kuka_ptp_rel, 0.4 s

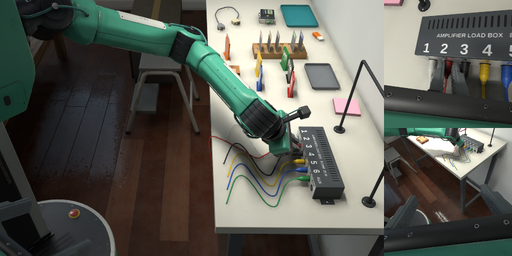R joints 66 25 -35 88 107 -88 137, 620 -49 343, -15 86 -50, 98 19 2, 110. L joints 36 60 -40 89 -157 90 56, 610 625 29, 20 65 -74, 65 -65 -39, 13. Torso joints 649. Camera 966 -123 790, -53 52 -67, 70 71 0

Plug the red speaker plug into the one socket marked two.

L: PTP_REL {A1 -0.99, A2 0.90, A3 1.19, A4 1.36, A5 1.31, A6 -1.09, A7 1.30}
L: GRIP(27.6)
